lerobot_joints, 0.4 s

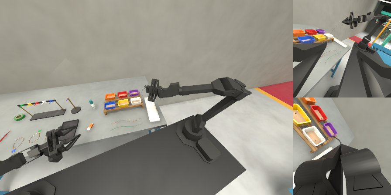R joints 51 -17 127 110 -46 26, 397 -271 246, 88 2 -47, 43 -41 80, 0. L joints 35 -29 157 124 47 47, 236 194 228, 30 -95 -10, -95 -30 9, 66. Camera -131 -33 692, 67 -29 -68, -40 -92 0
{"right_j1.pos": 51.1, "right_j2.pos": -17.3, "right_j3.pos": 127.4, "right_j4.pos": 109.7, "right_j5.pos": -45.6, "right_j6.pos": 26.4, "right_grip.pos": 0, "left_j1.pos": 35.2, "left_j2.pos": -29.5, "left_j3.pos": 156.9, "left_j4.pos": 123.5, "left_j5.pos": 46.7, "left_j6.pos": 46.7, "left_grip.pos": 100}

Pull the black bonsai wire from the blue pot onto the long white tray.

{"right_j1.pos": 38.0, "right_j2.pos": -16.4, "right_j3.pos": 131.3, "right_j4.pos": 106.1, "right_j5.pos": -36.1, "right_j6.pos": 11.8, "right_grip.pos": 0, "left_j1.pos": 35.2, "left_j2.pos": -29.5, "left_j3.pos": 156.9, "left_j4.pos": 123.5, "left_j5.pos": 46.7, "left_j6.pos": 46.7, "left_grip.pos": 100}
